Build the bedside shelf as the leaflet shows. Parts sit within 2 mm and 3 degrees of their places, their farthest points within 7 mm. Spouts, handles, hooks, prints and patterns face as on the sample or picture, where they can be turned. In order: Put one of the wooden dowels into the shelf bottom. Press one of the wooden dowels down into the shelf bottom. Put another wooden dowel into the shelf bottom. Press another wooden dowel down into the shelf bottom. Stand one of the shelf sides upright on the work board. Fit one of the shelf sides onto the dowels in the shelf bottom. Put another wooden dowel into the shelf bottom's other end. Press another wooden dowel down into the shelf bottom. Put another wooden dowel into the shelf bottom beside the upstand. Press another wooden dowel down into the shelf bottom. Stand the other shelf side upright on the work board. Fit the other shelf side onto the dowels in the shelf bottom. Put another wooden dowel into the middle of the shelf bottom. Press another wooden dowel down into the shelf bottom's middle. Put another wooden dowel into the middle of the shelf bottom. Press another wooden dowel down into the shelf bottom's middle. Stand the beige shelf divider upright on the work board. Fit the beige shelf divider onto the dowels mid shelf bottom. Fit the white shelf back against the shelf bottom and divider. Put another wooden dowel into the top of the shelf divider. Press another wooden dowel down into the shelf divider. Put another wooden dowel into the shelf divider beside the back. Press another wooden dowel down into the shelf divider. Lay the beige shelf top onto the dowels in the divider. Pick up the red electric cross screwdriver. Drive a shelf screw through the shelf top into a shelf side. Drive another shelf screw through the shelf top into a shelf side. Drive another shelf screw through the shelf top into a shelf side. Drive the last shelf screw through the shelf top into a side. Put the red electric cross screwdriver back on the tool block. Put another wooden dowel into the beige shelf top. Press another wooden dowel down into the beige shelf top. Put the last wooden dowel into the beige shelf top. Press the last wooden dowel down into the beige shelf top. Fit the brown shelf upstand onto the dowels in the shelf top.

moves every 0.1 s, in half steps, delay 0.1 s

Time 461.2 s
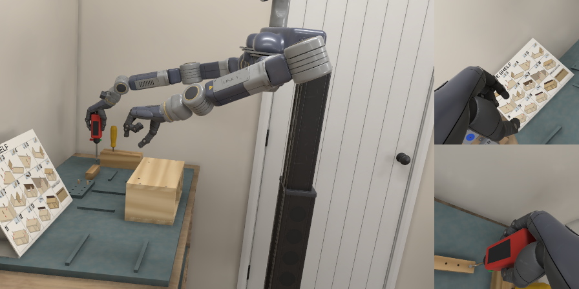C514 R375615704500600500405500531035t501521623i523567626m506574627r487565622l472563609e476544705 L445579539460591513585542467022t515479624i515427625m507457574r490460566l479461559e550511490

hold
R506494501
hold
hold
hold
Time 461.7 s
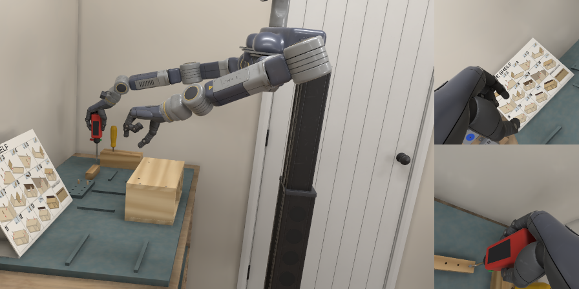C514 R375615704500600500405500531035t501521623i523567626m506574627r487565622l472563609e476544706 L445579539460591514585542467022t515479624i515427625m507457574r490460566l479461559e550511490

R505494494504500502500
R507494489506500505500
R509494487505500507500
R509496487505500507500
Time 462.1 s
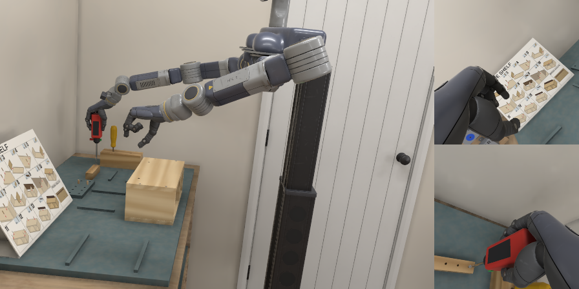C514 R375615703499600502405498531035t501521623i523567626m506574627r487565622l472563609e477544707 L445579539460591513585542467022t515479624i515427625m507457574r490460566l479461559e550511490

R509496493504500504500
hold
hold
R502496498
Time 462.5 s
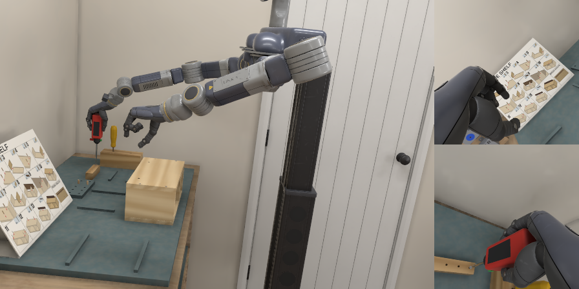C514 R376615701495600505405494531035t501521623i523567626m506574627r487565622l472563609e478543709 L445579539460591514585542467022t515479624i515427625m507457574r490460566l479461559e550511490

hold
hold
R504500500
R504506500
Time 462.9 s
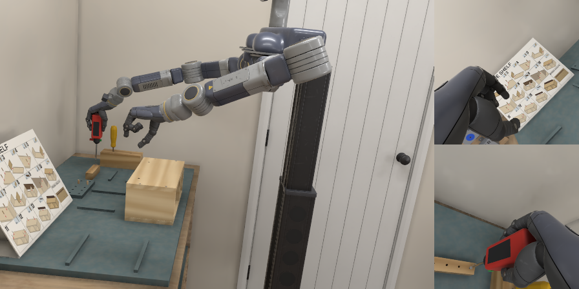C514 R376615701495600505405494531035t501521623i523567626m506574627r487565622l472563609e478543708 L445579539460591513585542467022t515479624i515427625m507457574r490460566l479461559e550511490

R502508498500500498500
R502510500
R502510500500500500500
R502508500
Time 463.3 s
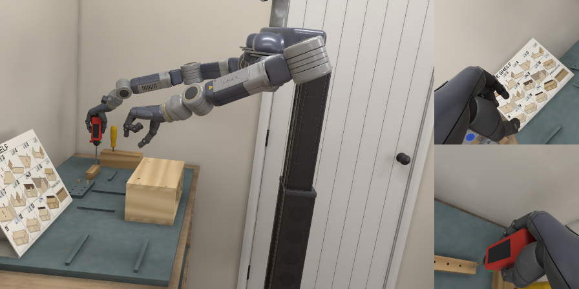C514 R376618701496600505405495531035t501521623i523567626m506574627r487565622l472563609e477545707 L445579539460591513585542467022t515479624i515427625m507457574r490460566l479461559e550511490

R504506498
R508508497
R508508501
R508508505
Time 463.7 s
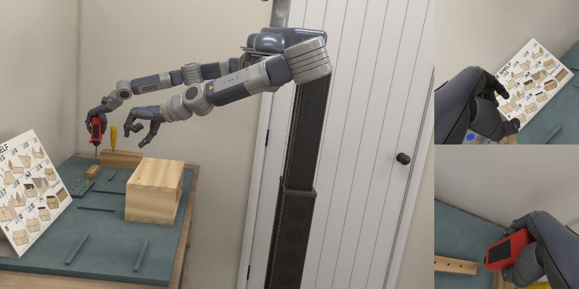C514 R376618701495600505405494531034t500521622i523567625m506574627r487565622l472563609e477545706 L445579539460591514585542467022t515479624i515427625m507457574r490460566l479461559e550511490

R506508505
R502502500
R502494498e492492495
R504482500
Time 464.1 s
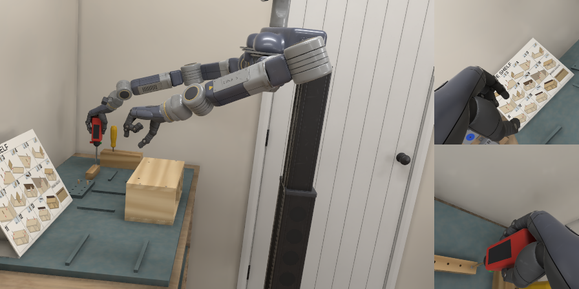C514 R376618701496600505405495531034t500521622i523567625m506574627r487565622l472563609e477545707 L445579539460591514585542467022t515479624i515427625m507457574r490460566l479461559e550511490

R502468500
R504458500
R504456500
R504462500
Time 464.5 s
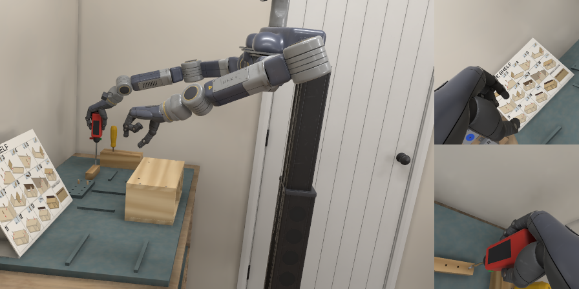C514 R376612701496600505405495531035t500521622i523567625m506574627r487565622l472563609e478542708 L445579539460591513585542467022t515479624i515427625m507457574r490460566l479461559e550511490

R504474500
R504484500
hold
hold
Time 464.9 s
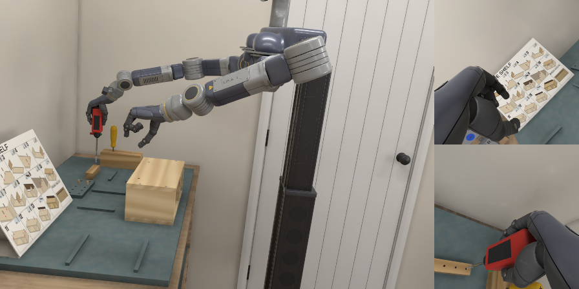C514 R376608701496600505405495531035t500521622i523567625m506574627r487565622l472563609e478540710 L445579539460591513585542467022t515479624i515427625m507457574r490460566l479461559e550511490

hold
hold
R504492500
R504486498
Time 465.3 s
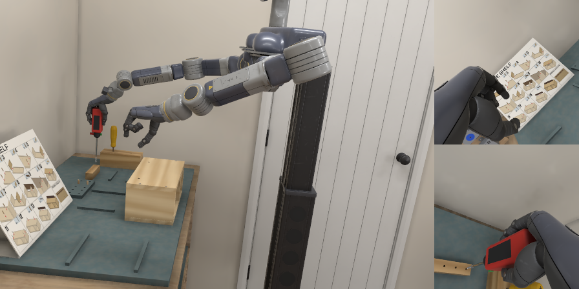C514 R376608701496600505405495531035t500521622i523567625m506574627r487565622l472563609e478540710 L445579539460591513585542467022t515479624i515427625m507457574r490460566l479461559e550511490

R513472495500496500500
R523460490500492500500e512474523
R538442482500486500500e528464539
R553432473500480500500e536462546
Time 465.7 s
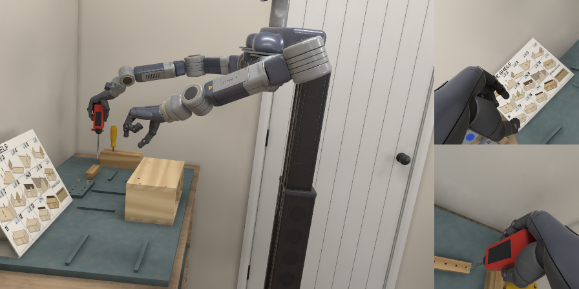C514 R379602699496600505404495527035t500521622i523567625m506574627r487565622l472563609e480536713 L445580539460591513585542467022t515479624i515427625m507457574r490460566l479461559e550511490

R562424468500474500500e542460546
R568424465500472500500e546458545
R570430463500470500500e548464539
R574444459500468500500e551472537
